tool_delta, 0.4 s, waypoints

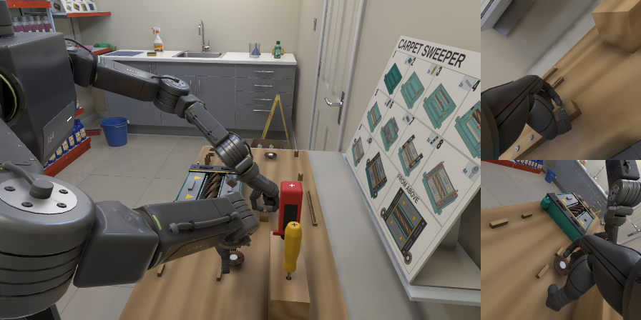R -31 483 503, 0 100 0, -10 0 100, 36, tips 12 6 94, 13 73 95, 5 37 62, -9 34 55, -18 33 50. L 77 520 725, 0 100 0, -100 0 9, 4, tips 14 -26 90, 15 -50 91, 6 -36 59, -8 -34 53, -18 -33 47. Base. Camera 548, 1 44 90, 100 -1 0

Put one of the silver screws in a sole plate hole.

R500500500500500500501t500500500m500500499l500500500 L500500501500500500496t500497501i500505501m500500503r500501503l500500503
